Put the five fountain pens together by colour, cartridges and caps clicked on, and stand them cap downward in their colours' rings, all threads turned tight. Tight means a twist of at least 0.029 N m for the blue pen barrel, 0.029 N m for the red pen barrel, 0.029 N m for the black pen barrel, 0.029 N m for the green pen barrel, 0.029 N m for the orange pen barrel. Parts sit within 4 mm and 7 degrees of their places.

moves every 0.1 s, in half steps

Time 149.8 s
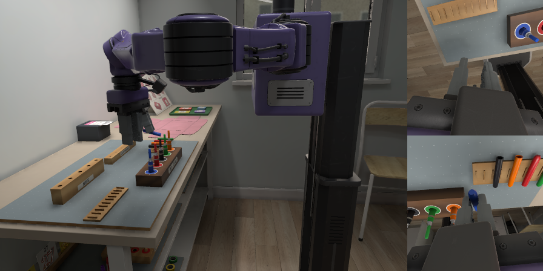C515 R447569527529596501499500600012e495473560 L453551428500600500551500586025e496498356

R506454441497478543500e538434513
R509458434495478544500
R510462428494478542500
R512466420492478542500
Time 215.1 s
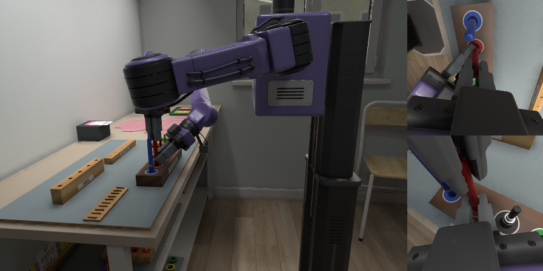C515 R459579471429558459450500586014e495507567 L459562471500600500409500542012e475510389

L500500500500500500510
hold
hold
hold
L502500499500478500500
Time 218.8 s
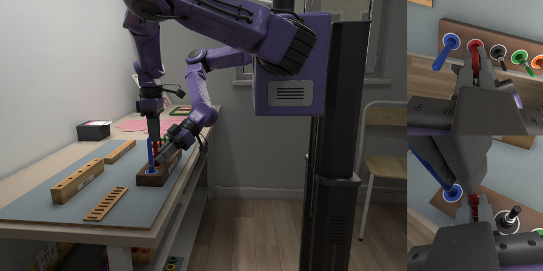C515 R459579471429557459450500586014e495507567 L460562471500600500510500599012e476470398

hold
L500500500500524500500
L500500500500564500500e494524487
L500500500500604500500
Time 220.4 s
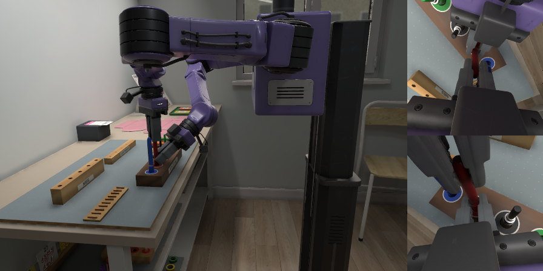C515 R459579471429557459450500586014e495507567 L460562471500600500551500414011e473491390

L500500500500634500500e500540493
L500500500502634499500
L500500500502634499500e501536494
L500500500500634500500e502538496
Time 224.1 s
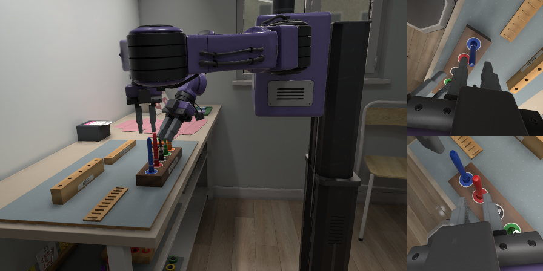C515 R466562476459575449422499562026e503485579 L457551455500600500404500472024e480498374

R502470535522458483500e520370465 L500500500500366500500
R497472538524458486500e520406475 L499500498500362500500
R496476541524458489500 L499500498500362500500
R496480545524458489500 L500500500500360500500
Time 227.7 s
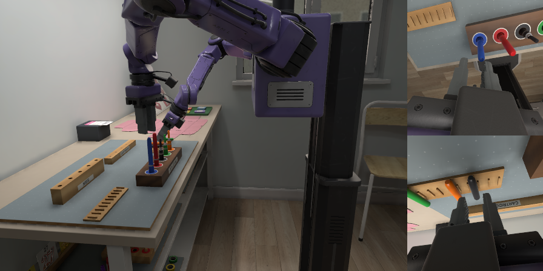C515 R452582540443582509485500401026e519489595 L457551455500600500551500586024e483470380

hold
hold
R500512500
R498526501500502500500
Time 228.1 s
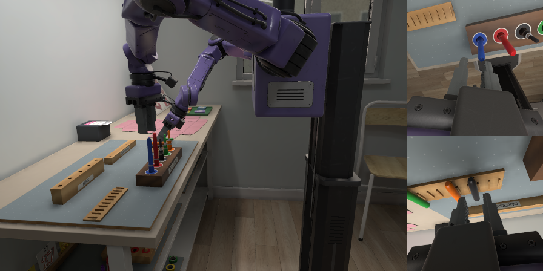C515 R453583540443582508485500401026e519489595 L457551455500600500551500586024e483470380

R500536500
R500534500
R502522499
R500510500
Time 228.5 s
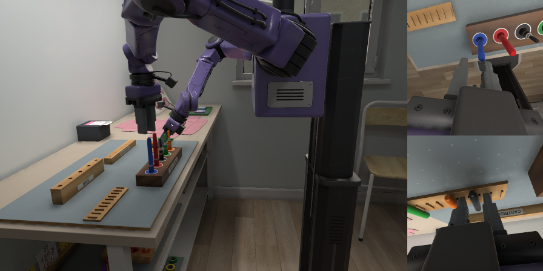C515 R452588540443582509485500401026e517492593 L457551455500600500551500586024e483470380

hold
hold
R500500500500500500474
hold
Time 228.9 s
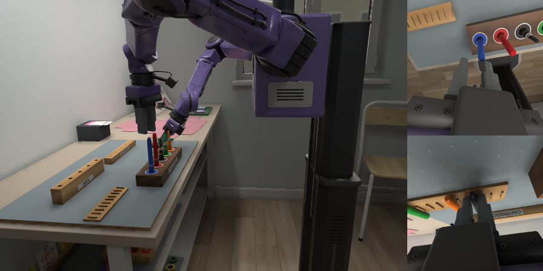C515 R452588540443582509485500401011e516492593 L457551455500600500551500586024e483470380

hold
hold
R500496500
R501482502501502497500
R501464502498506494500
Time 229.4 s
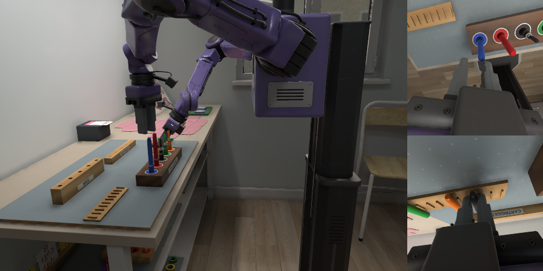C515 R452587540444582509484500401011e517491593 L457551455500600500551500586024e483470380

R503450501497516485500
R504446499495526477500e498460494
R508448497493534471500
R511450495491538468500
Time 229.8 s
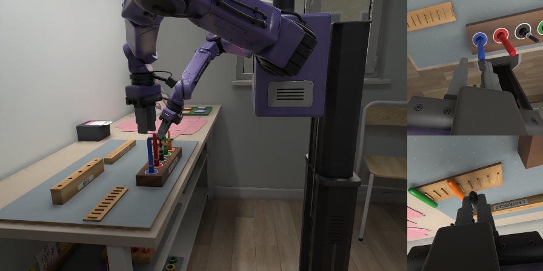C515 R453578540456589514470500405011e517485592 L457551455500600500551500586024e483470380

R511454491489538469500
R511454488487538470500
R511456483486538471500
R510458479483538471500
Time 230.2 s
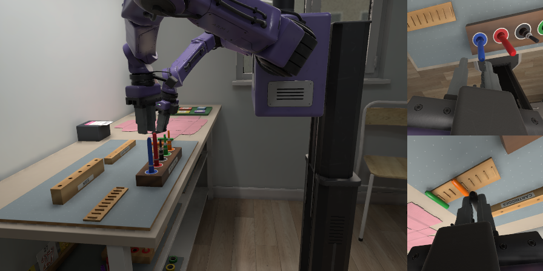C515 R455570538475596514450500414011e515479589 L457551455500600500551500586024e483470380

R512460475481538472500
R512464471480538473500e488488486
R512466468479538476500
R512468463479538476500
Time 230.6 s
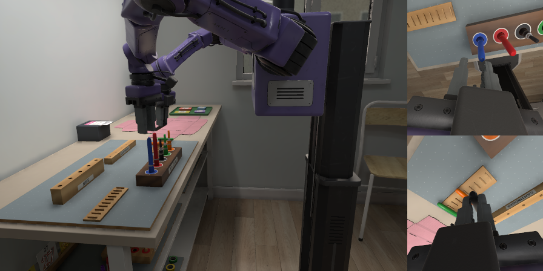C515 R457564533492599507432500427011e513475587 L457551455500600500551500586024e483470380

R512470461477538477500
R512470456476538478500
R512472453472538480500
R512474449472538480500
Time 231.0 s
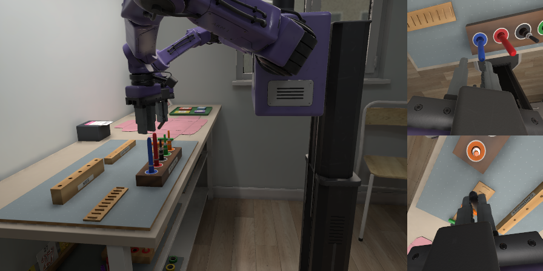C515 R459559526505600493418500443011e512474585 L457551455500600500551500586024e483470380

R511476447472538483500
R510478443470538484500
R511478440470538487500
R510480438468538488500e505518511
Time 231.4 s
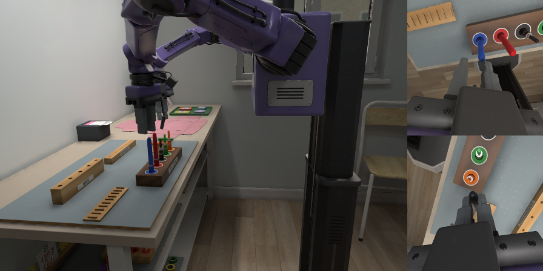C515 R461556516510596475407500463011e512474585 L457551455500600500551500586024e483470380

R510480438469538489500
R507480438468538492500
R507480438467538493500
R505480439468538495500
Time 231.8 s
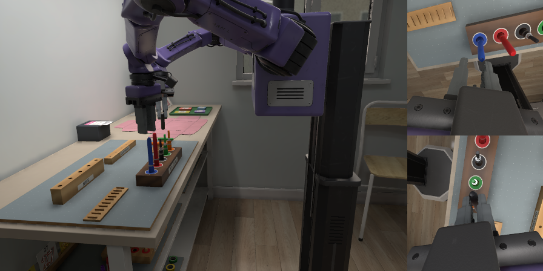C515 R462552506507589456401500484011e513477587 L457551455500600500551500586024e483470380

R505482439466538496500
R504482440467538498500
R503482443467538500500
R503484443466538503500
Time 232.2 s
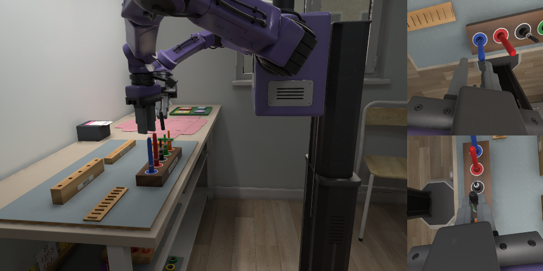C515 R462549496496579439400500507011e516478590 L457551455500600500551500586024e483470380

R502486446467538505500
R500490450467538505500
R499496455468538507500e505498504
R496504462469536508500e497482492
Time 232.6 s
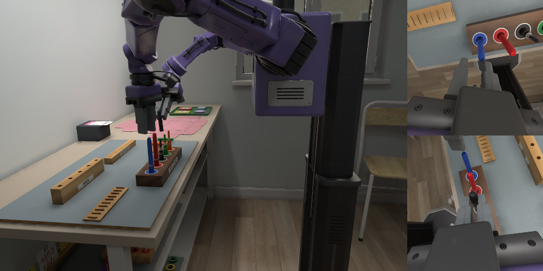C515 R462548488479567429404500528011e517479591 L457551455500600500551500586024e483470380

R497516473475530509500
R498526487481522508500
R499522496489512505500
hold
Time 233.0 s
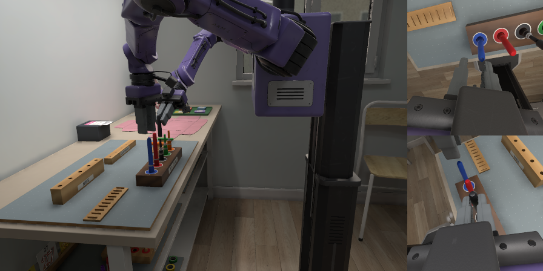C515 R462552485468558425408500540011e515473587 L457551455500600500551500586024e483470380

R498504501
hold
hold
hold
R500506500
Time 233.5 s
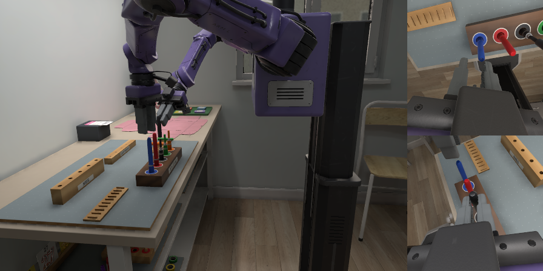C515 R462552485467558425408500540011e514473586 L457551455500600500551500586024e483470380

R500514500
R502524499
R500532500
R500538500
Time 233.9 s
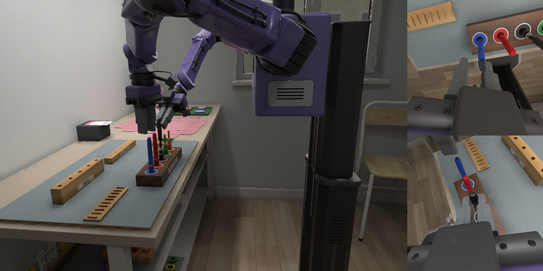C515 R462555485467558425408500540011e513473585 L457551455500600500551500586024e483470380

R500538500
R500526500
R500514500
hold
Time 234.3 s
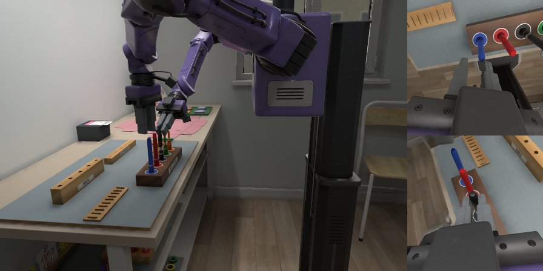C515 R462560485467558425408500540011e510475583 L457551455500600500551500586024e483470380

hold
hold
R501500502
hold
R503502501
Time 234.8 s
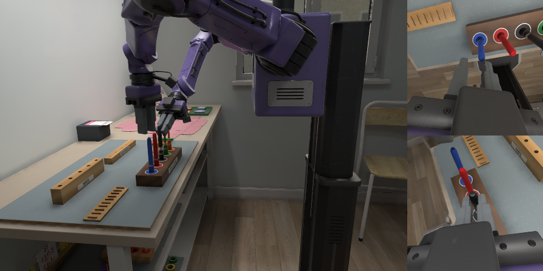C515 R462561485467558425408500540011e510475583 L457551455500600500551500586024e483470380

R502504499
R502508499
R500508500
hold
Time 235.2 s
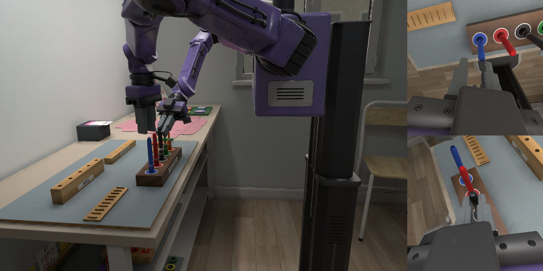C515 R462562485467558425408500540011e509475583 L457551455500600500551500586024e483470380

hold
R500500500
hold
hold
R500500500500500500515
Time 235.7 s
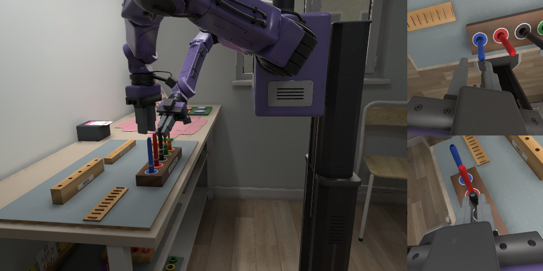C515 R462562485467558425408500540012e509475583 L457551455500600500551500586024e483470380

hold
hold
hold
R502500496500504500500
R502502496500514500500
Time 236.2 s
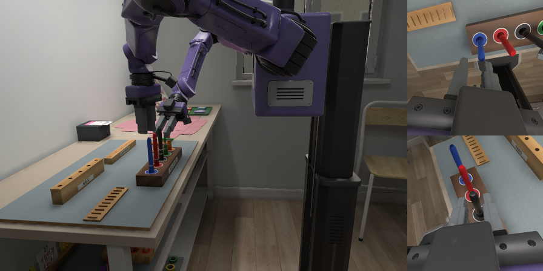C515 R462562485467558425409500541026e509475582 L457551455500600500551500586024e483470380

R501504494500526500500 L502500511500490500500
R496508498500540500500 L505498530500476500500
R497510499500548500500 L512494562500460500500
R498512504500552500500 L516490597500452500500e476472590
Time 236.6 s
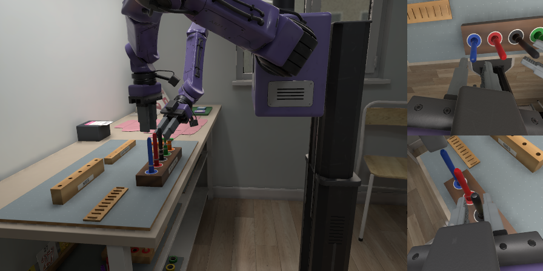C515 R462563484452557434420501559026e503461565 L458551461500600500539500592024e482468384

R499514506501552502500 L520490621500448500500e475472610
R499516506501550502500 L521492630500450500500e478478620
R501524502501546502500 L519502612502450499500
R502536499500540500500 L514518579503450501500
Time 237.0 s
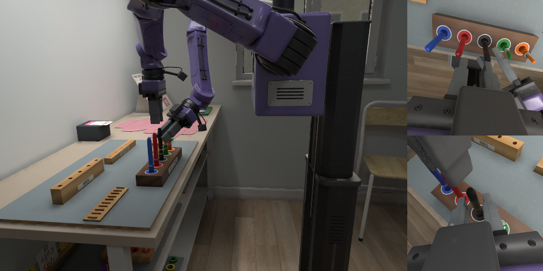C515 R462566485435557450439500579026e499457548 L461550481501600499510501599024e478463403

R501550497500530500500 L508524545503436501500
R496562498500520500500 L503520519501412502500e511478538
R496562498 L502510506500390500500e518466531
R496552498500506500500 L500502500500378500500e524460530
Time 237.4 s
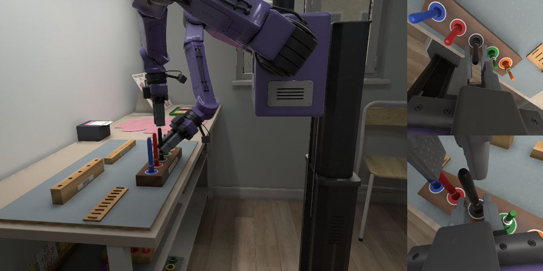C515 R462576485430557458449500586026e493466539 L462553484500600500461500592024e479460412

R499534498 L500500500500374500500
R502518499 L500498500500374500500
L500498500500394500500
L499498498500434500500
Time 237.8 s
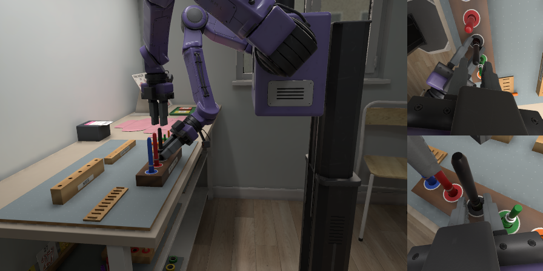C515 R462579484429557459450500586026e491470538 L462553485500600500412500547024e485452418

hold
hold
hold
L500500500
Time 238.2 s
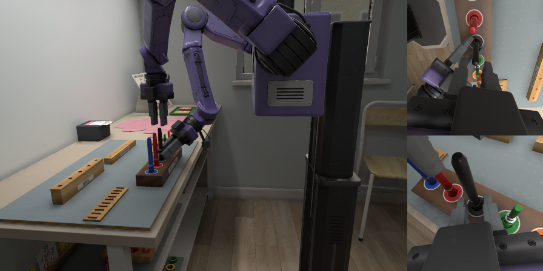C515 R462579484429557459450500586026e491470538 L462553484501600500409500541024e486450420

R500500500500500500474 L501502502
L499510503
R500500500 L499520503e501502516
L498530501e501502523
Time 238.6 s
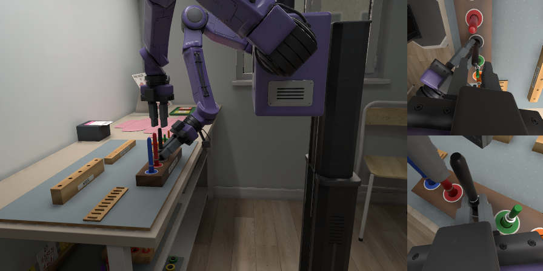C515 R462579484429557459450500586014e491470538 L462555485501600500409501541024e486451420

L498534501e503502527
L500534500e500506522
L500530500e497508514
L500520500e496506508
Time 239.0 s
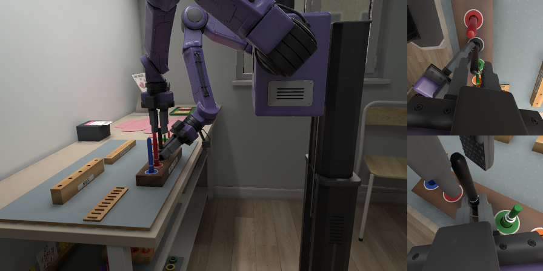C515 R462579484429557459450500586014e491470538 L462561485501600500409501541024e486452425

Le497504502
hold
L502500499500500500482
hold
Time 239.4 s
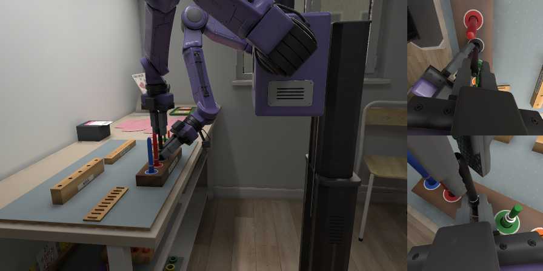C515 R462579484429557459450500586014e491470538 L462561485501600500409501541011e485453425

hold
hold
L500500500500506500500
L500500500500544500500
L500500500500588500500e475526469
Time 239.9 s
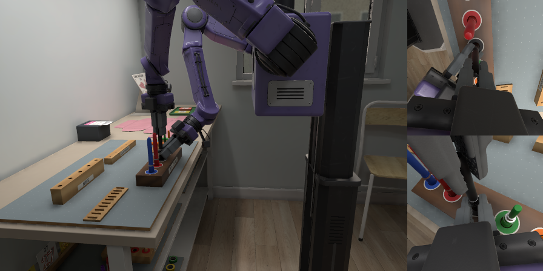C515 R462579484429557459450500586014e491470538 L462561485500600500414500551011e485453424

L500500500500622500500
L500500500500634500500e462548450
L500500500500638500500
L500500500502638499500e467554454
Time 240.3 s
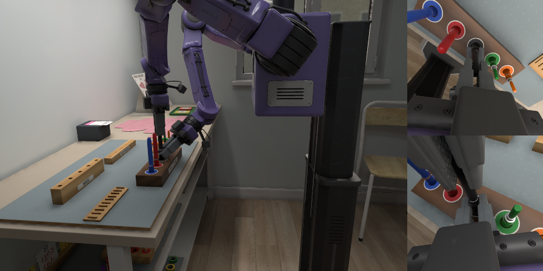C515 R462579484429557459450500587014e491470538 L462561485500600500474500596011e480459418

L498500501502638499500
L498500501502638499500e472554461
L498500501502638499500
L500500500502638499500e478554467
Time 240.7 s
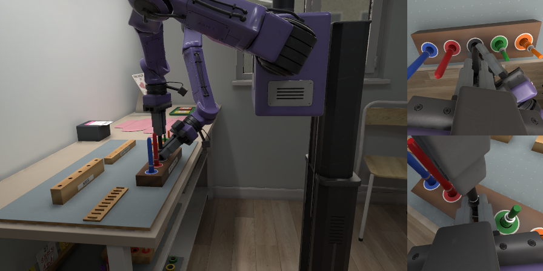C515 R461579485429558459450501587014e491470538 L462561485501600500551500586011e475468411

L500500500501638502500
L501500502501640502500e484552472
L501500502501640502500
L499500503502640499500e487554480
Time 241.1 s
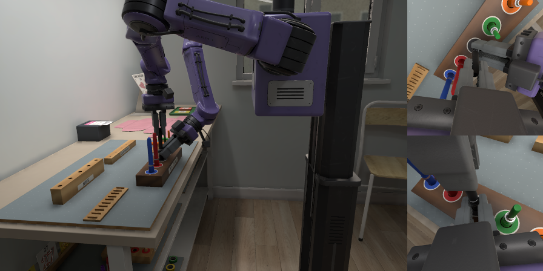C515 R462579485429557459450500587014e491470538 L462561484500600500597500523011e472476407

L499500503502638499500
L499500503502638499500e491552482
L501500502501638502500
L501500502503640501500e493550483
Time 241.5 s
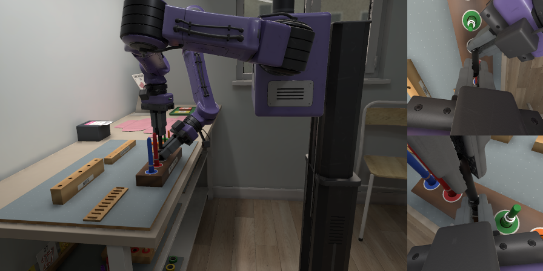C515 R462579485429557459450500587014e491470538 L462561485500600500585500447011e471484404

L501500502502640499500
L501500502502640499500e496546491
L501500502500638500500e497544492
L501500502503638501500
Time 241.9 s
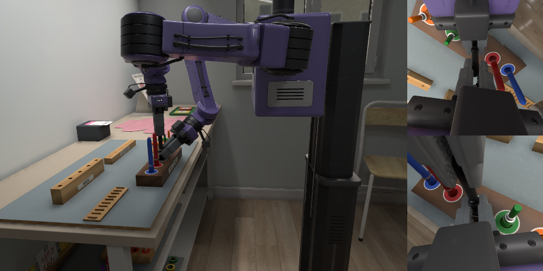C515 R462579484429557459450500586014e492470538 L462561485500600500521499402011e470491403

L501500502503638501500e497544492
L501500502502640499500
L501500502500640500500e501544494
L501500502500640500500
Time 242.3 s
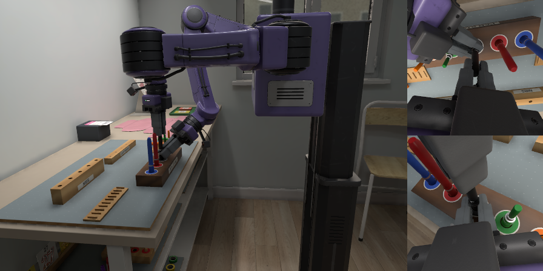C515 R462579484429557459450500586014e491470538 L462561485500600499444500417011e470498402

L501500502503638501500e504548495
L503500501502638499500
L502500499502638499500e505544497
L500500500500638500500
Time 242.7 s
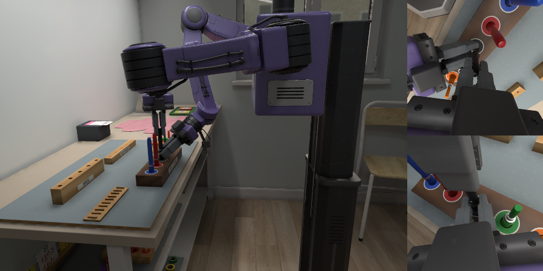C515 R462579484429557459450500586014e491470537 L462562485500600500402500482011e470505401

L500500500502632499500e506542498
L501500502502624499500e508548502
L500500500502596499500e512560504
L500500500500558500500
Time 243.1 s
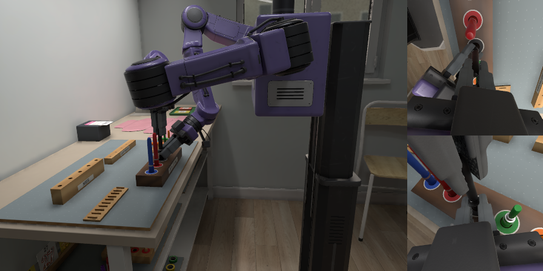C515 R462579484429558459450500586014e491470538 L462562485500600500412500547011e472512402

hold
hold
hold
L500500500501500502510
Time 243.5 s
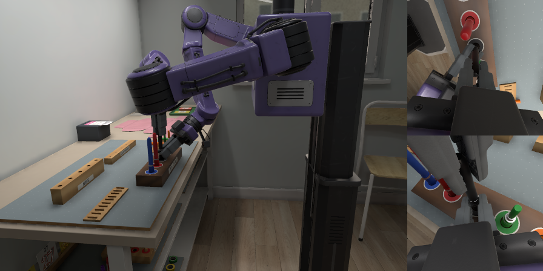C515 R462579484429557459450500586014e491470538 L462562485501600500414501552011e472515402

hold
hold
hold
L500500500500490500500
L500500500500452500500e497490499
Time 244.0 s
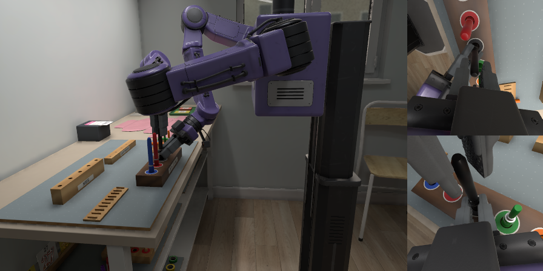C515 R462579484429557459450500586014e491470538 L462562485500600500414500551021e472515402

L500500500500412500500
L500500500500380500500e493470497
L500500500500370500500
L500500500500368500500e494468499
